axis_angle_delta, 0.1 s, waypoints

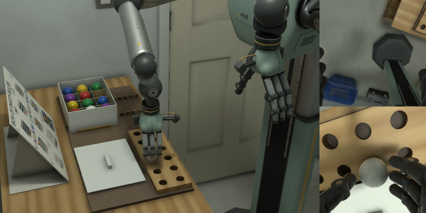R 460 -105 88, 0 1 -100, 45 89 0, 45, tips 0 -32 145, 23 31 146, 0 31 147, -23 31 147. L 396 297 446, 0 0 -100, 0 -100 0, 126, tips 0 76 145, 23 -74 147, 0 -74 147, -23 -74 147. Base. Camera 1145 987 1014, -47 -72 -51, -84 55 0

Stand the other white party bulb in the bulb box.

right position: 0.0 0.0 -0.6; rotation: 0.45 -0.90 -0.02 0.2; gripper: 4.6; thumb: 0.0 0.0 0.0; index: 0.0 0.0 0.0; middle: 0.0 0.0 0.0; ring: 0.0 0.0 0.0
left position: 0.0 0.1 0.0; rotation: -0.77 -0.64 0.05 0.2
base: 0.0 0.0 0.0
